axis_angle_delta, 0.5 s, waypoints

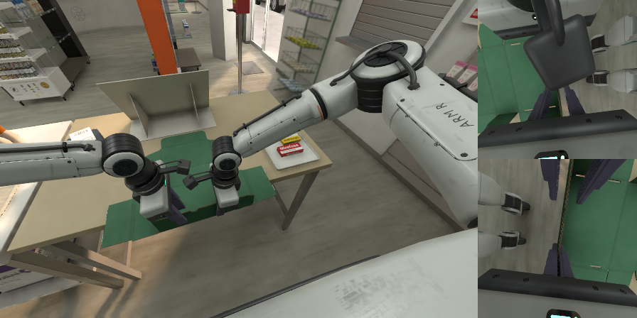R 406 -38 825, 0 14 -99, 100 2 0, 3. L 404 73 879, 0 -14 -99, -100 -2 0, 34. Base. Head -17 48. Camera 145 -23 1358, 64 -19 -74, -29 -96 0

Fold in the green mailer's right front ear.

right position: 0.0 0.0 -0.1; rotation: -0.30 0.81 -0.50 0.4; gripper: 0.0
left position: 0.0 -0.4 -6.4; rotation: 0.06 -0.95 -0.31 0.4; gripper: 0.0
base: 0.0 0.0 0.0
head: 0.1 -0.1
